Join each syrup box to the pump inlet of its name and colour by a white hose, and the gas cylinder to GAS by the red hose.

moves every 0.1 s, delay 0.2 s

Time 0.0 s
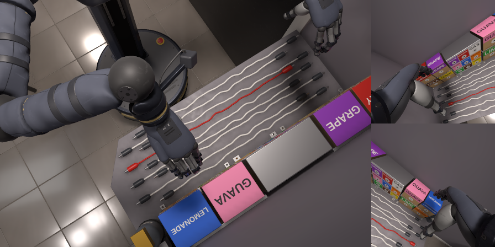C578 R496665275500600500561500420096t515488623i521606624m504606625r487607622l472604602e408650285 L571674343500600500439500579096t515512623i521394624m504394625r487393622l472396602e573667430

hold
Lm500502500
R500500500 Li498500500m500519499r500511501l500502501
L500500500i496500500m500544485r500542494l502524507
Li495500500m501556462r502564467l506554496
Lm502542456r503552448l507562468
Li498500500m502519468r502524453l504539454
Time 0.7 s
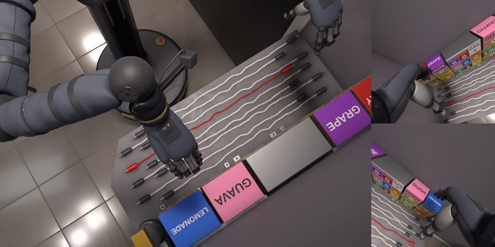C578 R496665275500600500561500420096t515488623i521606624m504606625r487607622l472604602e408650285 L571674343500600500439500579081t515512623i517394624m504438610r488436614l474422609e573667430

Ll502512462
Lm501501494r500500493
Lm500500495r500500498
L500500499r500500498l500500498
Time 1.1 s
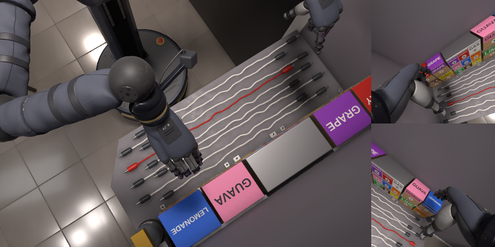C578 R496665275500600500561500420096t515488623i521606624m504606625r487607622l472604602e408650285 L571674343500600500439500579072t515512623i516395624m506457578r490460568l479461562e573667430

L501502496499501498500
L504505491498502496500e498510495
L506509486498504494500e496518490
L509514481497504492500e493524486
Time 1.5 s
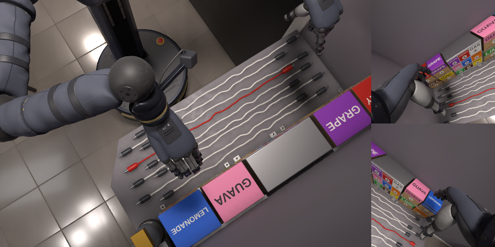C578 R496665275500600500561500420096t515488623i521606624m504606625r487607622l472604602e408650285 L572675341503600499441503580072t515512623i516395624m506457574r490460566l478461560e572669429

L512518478497504490500e491530487
L514522478497505488500e487535486
L517527480498504486500e483541486
L519532483499502485500e478545488
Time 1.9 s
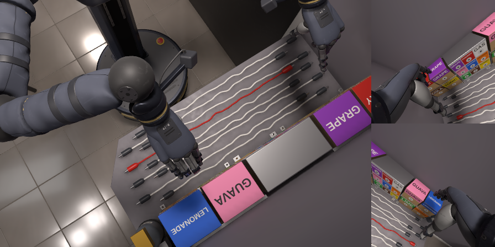C578 R496665275500600500561500420096t515488623i521606624m504606625r487607622l472604602e408650285 L577682332517598494448514584072t515512623i516395624m506457574r490460566l478461560e568681423

L520538489501501485500e473548491
L522542496503499484500e468549494
L522547504506497484500e464548498
L520550513509496485500e461545502
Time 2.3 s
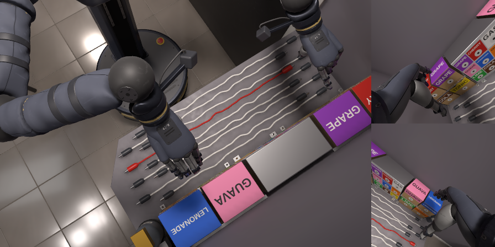C578 R496665275500600500561500420096t515488623i521606624m504606625r487607622l472604602e408650285 L587698327538592496453523585072t515512623i516394624m506457574r490460566l478461560e557702418

L518551520512496486500e460541505
L515549525514496487500e461536507
L511546528514496489500e463530508
L507540529514496491500e467524508
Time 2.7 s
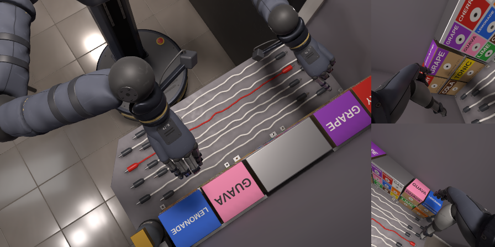C578 R496665275500600500561500420096t515488623i521606624m504606625r487607622l472604602e408650285 L596720336555582513453518586072t515512623i516394624m506457574r490460566l478461560e540719419

L504533526513497493500e472518507
L502524520510498495500e479512505
L501514513506498497500e487507504
L500506505e495503501
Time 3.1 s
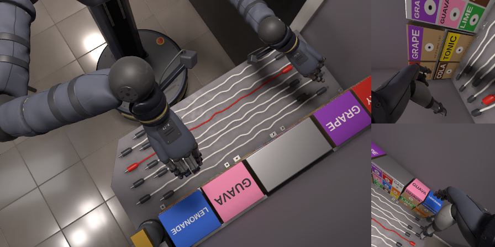C578 R496665275500600500561500420096t515488623i521606624m504606625r487607622l472604602e408650285 L598734348562572530450507587072t515512623i516394624m506457574r490460566l478461560e528728423

L500501501501500500500
hold
L500499500
hold
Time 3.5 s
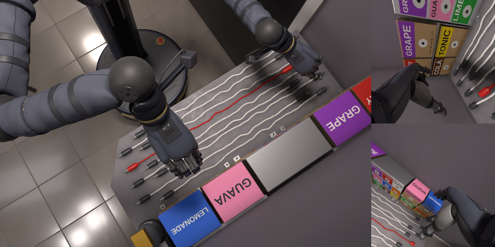C578 R496665275500600500561500420096t515488623i521606624m504606625r487607622l472604602e408650285 L598735349563571533450505586072t515512623i516394624m506457574r490460566l478461560e527728423

B504500506
B512500516
B517500523
B514500518
hold
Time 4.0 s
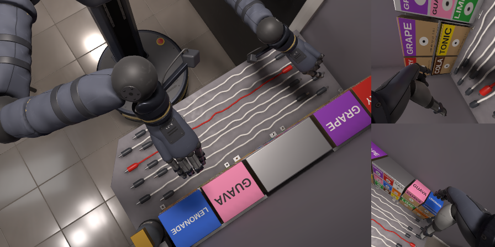C578 R501665275501600500563500422096t515488623i521606624m504606625r487607622l472604602e415650280 L601735352562570534447505585072t515512623i516394624m506457574r490460566l478461560e529728423

hold
hold
hold
hold
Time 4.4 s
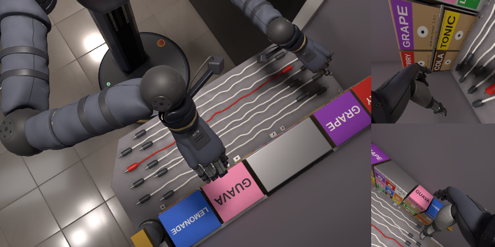C578 R508665273500600500565500424096t515488623i521606624m504606625r487607622l472604602e419650279 L606736353561571536445505584072t515512623i516394624m506457574r490460566l478461560e530728423

hold
hold
hold
hold
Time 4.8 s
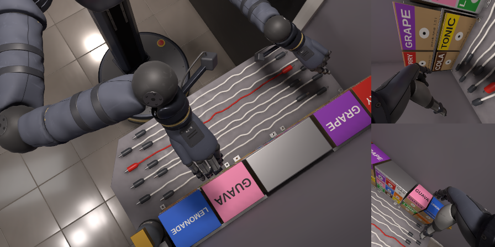C578 R507665273500600500565500424096t515488623i521606624m504606625r487607622l472604602e418650279 L605736353561571536445505584072t515512623i516394624m506457574r490460566l478461560e530728423

hold
Rm500499500
Ri498500500m500485500r500492501l500499501
Ri496500500m500453485r500462496l502480507
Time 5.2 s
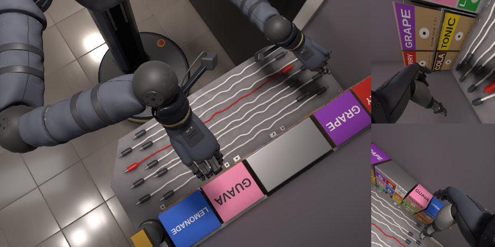C578 R506665274500600500565500424096t515488623i521606624m504606625r487607622l472604602e418650279 L605735353561571536446505584072t515512623i516394624m506457574r490460566l478461560e530728423

Ri495500500m501445465r502437471l505448498
Rm502457453r502446450l507437471
Ri498500500m502481464r502472451l505458452
Rr501495472
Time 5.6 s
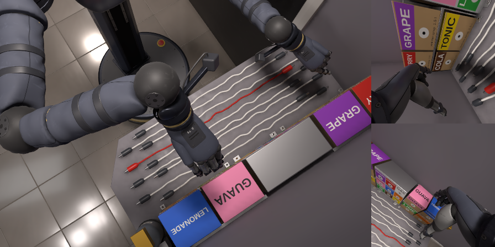C578 R507665274500600500565500424077t515488623i517605624m505554602r488554607l475567607e418650279 L605735353561571536445505584072t515512623i516394624m506457574r490460566l478461560e530728423

Rm501499494l500500482
Rm500500498r500501497
Rr500500498l501500498
R501502501501500499500
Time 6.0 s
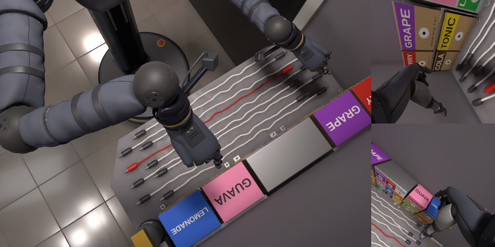C578 R507665274500600500565500424072t515488623i516605624m506544575r490540567l478539561e418650279 L605735353561571536445505584072t515512623i516394624m506457574r490460566l478461560e530728423

R505506502503500498500
R508511504506500496500
R511514506509500494500
R514517508511500493500e498510499
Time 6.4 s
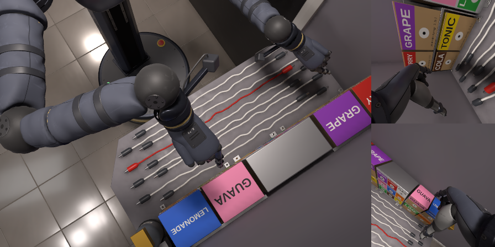C578 R509668275503600505565502424072t515488623i516605624m506544575r490540566l479539560e418652279 L605735353561571536445505584072t515512623i516394624m506457574r490460566l478461560e530728423

R516519511513501491500e499511500
R518522513516502489500e497518500
R521522516519502488500e499522501
R522520519522503486500e499523502
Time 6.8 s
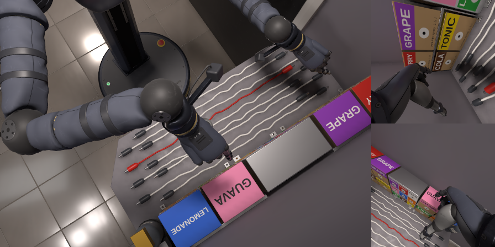C578 R516676280516596524564509424072t515488623i516605624m506544575r490540566l479539560e418658279 L605735353561571536445505584072t515512623i516394624m506457574r490460566l478461560e530728423

R524516522524504484500e496522502
R524512526526505483500e497524503
R524504528529505482500e497526504
R524495530532505480500e500528506
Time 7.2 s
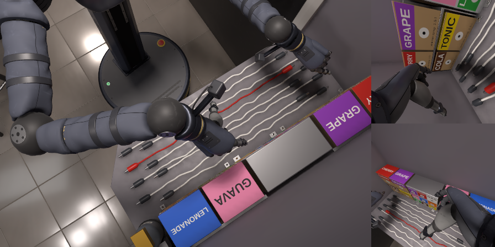C578 R528683291537575554563522426072t515488623i516605624m506544575r490540566l479539560e417668280 L605736353561571536445505584072t515512623i516394624m506457574r490460566l478461560e530728423

R523486529534506479500e499528507
R520476527537506478500e499527508
R514467524540506478500e498527509
R508460518542506477500e498528510
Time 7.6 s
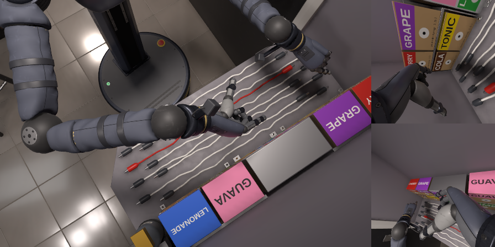C578 R538675304559525577567538436072t515488623i516605624m506544575r490540566l479539560e417680283 L605735353561571536445505584072t515512623i516394624m506457574r490460566l478461560e530728423

R502455509544506477500e498529512
R495454499546505476500e498529513
R488456488548505476500e497528514
R481461477550505477500e497529516
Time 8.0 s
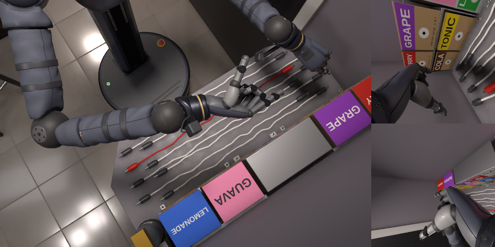C578 R540653308562455564578549460072t515488623i516605624m506544575r490540566l479539560e416692287 L605735353561571536445505584072t515512623i516394624m506457574r490460566l478461560e530728423

R474469467551505477500e497529518
R468480459551505476500e495529520
R463493452550505476500e495529521
R459505450550505476500e495528522
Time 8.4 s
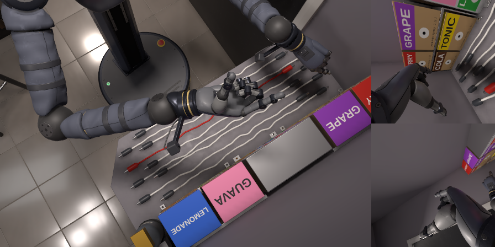C578 R528639292541409505591540489072t515488623i516605624m506544575r490540566l479539560e414703294 L605735353561571536445505584072t515512623i516394624m506457574r490460566l478461560e530728423

R457519450549506476500e494526522
R455531453547508476500e494524523
R453542458546509476500e493522524
R453550464544510477500e493520524
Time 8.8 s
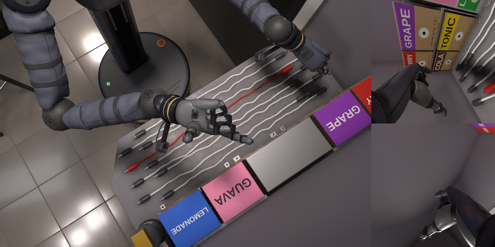C578 R509646267507423437600509499072t515488623i516605624m506544575r490540566l479539560e410714303 L605735353561571536445505584072t515512623i516394624m506457574r490460566l478461560e530728423

R454556472541512478500e493519523
R455560481538513479500e493517522
R456561490536514480500e493516522
R458560498534516481500e494514522
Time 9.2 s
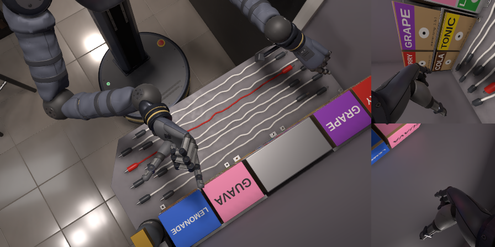C578 R488673253476477406596482480072t515488623i516605624m506544575r490540566l479539560e406722313 L605735353561571536445505584072t515512623i516394624m506457574r490460566l478461560e530728423

R460557505531516483500e494512521
R463553510528516486500e493510520
R466549515525516488500e494509518
R470543517522515490500e495508516
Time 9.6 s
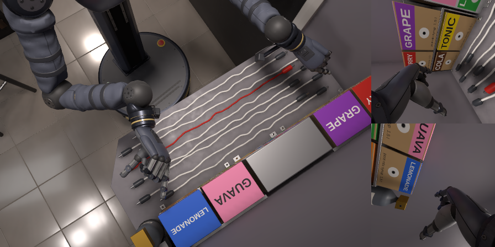C578 R469700255456530415583476449072t515488623i516605624m506544575r490540566l479539560e402728322 L605735353561571536445505584072t515512623i516394624m506457574r490460566l478461560e530728423

R473538519520514491500e495507515
R477532519517513493500e496505513
R480526518514512494500e497504511
R483521516512510496500e497503509
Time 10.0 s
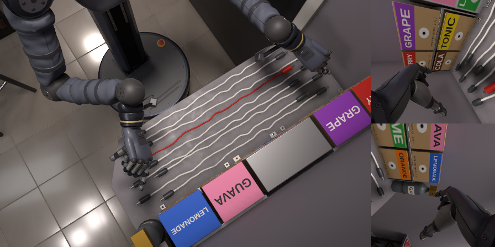C578 R456718263447559439567485427072t515488623i516605624m506544575r490540566l479539560e399730329 L605735353561571536445505584072t515512623i516394624m506457574r490460566l478461560e530728423

R487516514510508497500e498502507
R490512511507506498500e499502505
R494507507504504499500e499502504
R497503503e500501502
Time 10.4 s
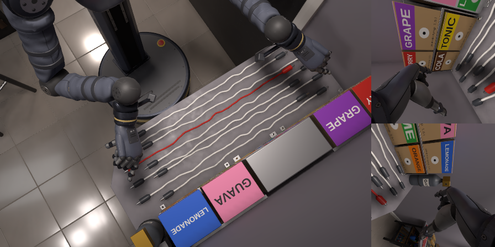C578 R450727270444570456557494418072t515488623i516605624m506544575r490540566l479539560e397732332 L605735353561571536445505584072t515512623i516394624m506457574r490460566l478461560e530728423

R499501501501501500500e501500500
hold
hold
R505502499500498500500t500503501i500497501 L502503499500501500500t500497501i500503501
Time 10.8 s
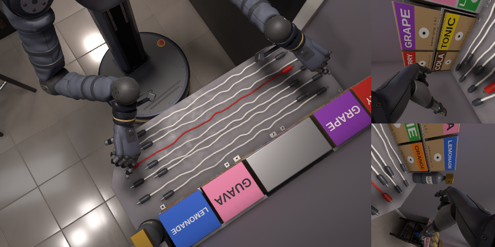C578 R449728271443571458555495416072t515488623i516606624m506544575r490540566l479539560e397732333 L605735353561571536445505584072t515512623i516394624m506457574r490460566l478461560e530728423

R510504497499495500500t500511501i500489501 L504506498t500489501i500511501
R514507496499493500500t500511501i500489501 L506509498500502500500t500489501i500511501
R516509495500492500500t500512500i500487500 L507511497499503500500t500488500i500513500
R517509495500492499500t500511500i500487500 L507512497499503500500t500489500i500513500
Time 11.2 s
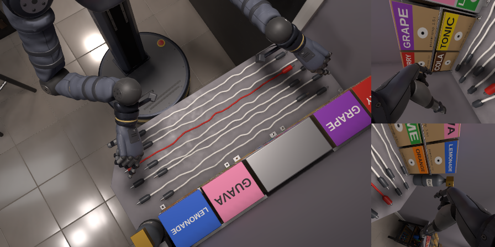C578 R453729270445570454560494420058t515497625i516595625m506544575r490540566l479539560e397732333 L607738352562571535447505585058t515503625i516405625m506457574r490460566l478461560e530728424

R518508495500492499500t500513500i500487500 L507512497500503500500t500487500i500513500
R518509495500491499500t500514500i500487500 L507511496500503499500t500486500i500513500
R518509494499491499500t500512500i500488500 L507511496499503499500t500488500i500512500
R517509494499492500500t500510500i500488500 L507511496t500490500i500512500
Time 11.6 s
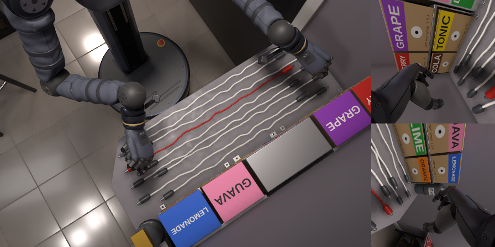C578 R461733267452571448569494428036t515511624i516580625m506544575r490540566l479539560e398731332 L610743351564571531451506587036t515489624i516420625m506457574r490460566l478461560e531728425

R517509494500492500500t500509500i500494500 L507511496500502500500t500491500i500506500
R517511494500492499500t500508500i500496500 L507511495500502500500t500492500i500504500
R517513493500492499500t500503499i500495499l500500499 L506512495499502500500t500497499i500505499
R515514491500493500500t502520494i503477493m500500497r500501498l500500498 L505512495499502500500t502480494i503523493m500500498r500499498l501499498
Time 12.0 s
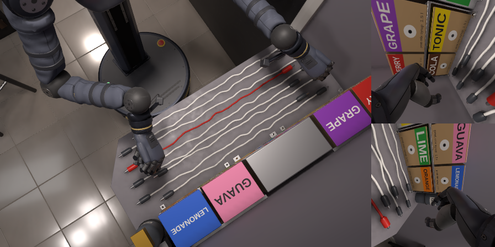C578 R469738265459571442577493437019t515523624i516570625m506543574r490540566l479539560e399731330 L613748349565570529454506588019t515477624i516430625m506457574r490460566l478461560e532727424

R514515490499495500500t500505499i500495499m500500499r500501500l500500499 L505511495t500495499i500505499m500499500r500499500l501500500
R512517489499497499500t502523493i502481493m500500498r500500498l500500499 L505511495500501500500t502477493i503519493m500500498r500500498l501500498
R511518489500498499500t499492503i498512504m500500502r500500501l500500501 L506511494t499508503i498488504m500500501r500500501l500500501
R509518489t499491503i498511503 L505511494500501500500t499509503i498489503m500500501
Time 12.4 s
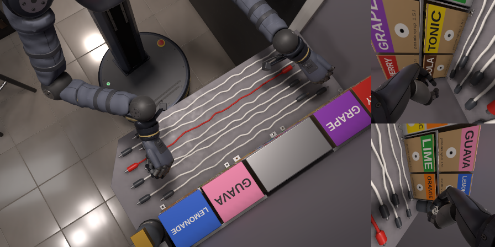C578 R476744260464570439582493443000t516536622i517557622m506543573r490541565l479539559e400731328 L615753347565571527455507589000t516464622i517443622m506456573r490459565l479461559e533727423

R508519489 L504511493l500500501
R507519488r500500501 L504512493
R507519488 L505511493
R507519488 L505511493
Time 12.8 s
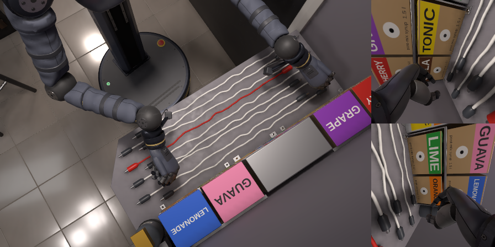C578 R479753255464570439582493444013t515527624i515567625m506544575r490541566l478539560e403730328 L618758344565571527456507590013t515473624i516433625m506456574r490460566l479461560e533726420

R508519489 L504511494
R507517490 L503510494
R506515491 L503509494
R505512492 L503508495
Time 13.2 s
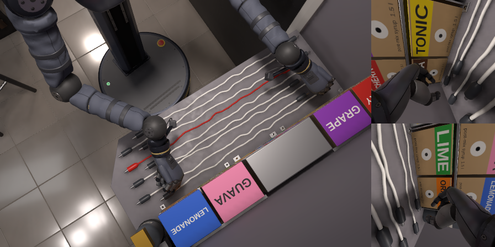C578 R483761250464570439582493444014t515526625i515567625m506544575r490540566l478539560e407730327 L620763341565571527456507590014t515474625i516433625m506456574r490460566l479461559e534725416

R503509494 L502506496
R502505497
hold
hold
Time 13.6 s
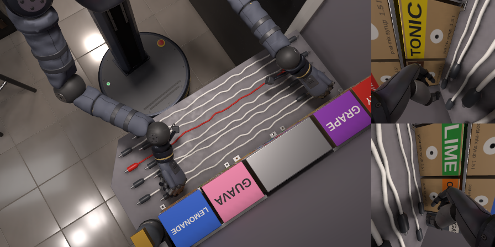C578 R484765247464570439582493444014t515526625i515567625m506544575r490540566l478539560e410730326 L621765339565571527456507590014t515474625i516433625m506456574r490460566l479461559e534724413

L500500501
L501501500
R500504498 L501504498500498500500
R502508497 L502507496500495500500e503495489
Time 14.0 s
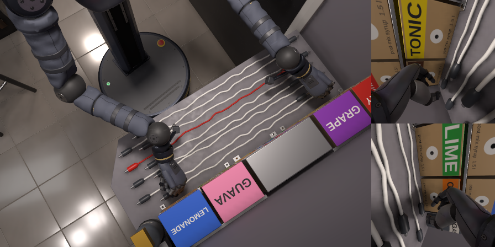C578 R484765248464570439582493444014t515526625i515567625m506544575r490540566l478539560e410730326 L621766339565571527456507590014t515474625i516433625m506456574r490460566l479461559e534724413

R503511496500499500500 L502510494501492500500e505491484
R503513496 L503512493501492500500e504490479
R502515497 L502515494500494500500
R501515498 L501515497500496500500
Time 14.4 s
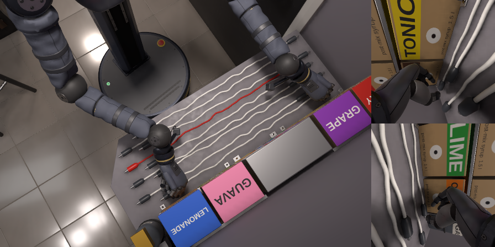C578 R486770246465570438583493444014t515526625i515567625m506544575r490540566l478539560e411729326 L622770337562570534448506585014t515474625i516433625m506456574r490460566l479461559e535721407

R500512499 L500512500
R500508501 L500507500
R500505501
hold
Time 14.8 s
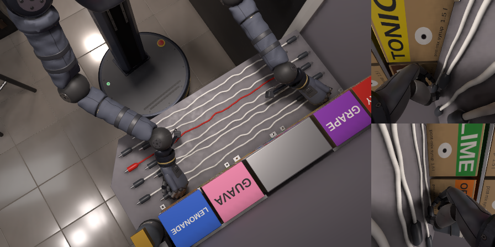C578 R486774245465570438583493445014t513527624i515567625m506544575r490540566l478539560e413730326 L622774336561570536445506583014t514473624i516433625m506456574r490460566l479461559e535719403

Rt504499500 L500503500
Lt503502500
Rt504505500i500497500 Lt503496500i500503500
Rt503504500i500496500 Lt503495500i500504500
Rt503505500i500496500
